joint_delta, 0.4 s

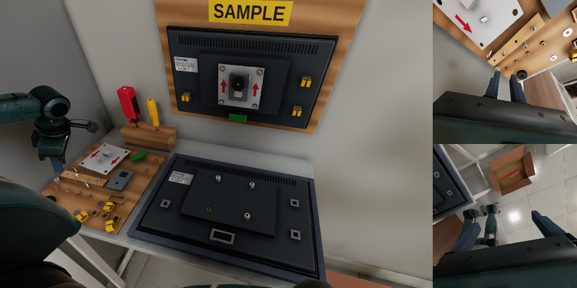R joints 107 79 -74 126 -67 114 -127, 305 -325 317, 0 0 -100, 0 -100 0, 110. L joints 49 96 -67 97 75 -83 137, 292 611 98, -18 29 -94, -76 -65 -6, 22. Torso joints 395. Base. Head 24 41. Camera 106 34 531, 69 31 -66, 41 -91 0

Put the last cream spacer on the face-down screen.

L468456474373497547505500
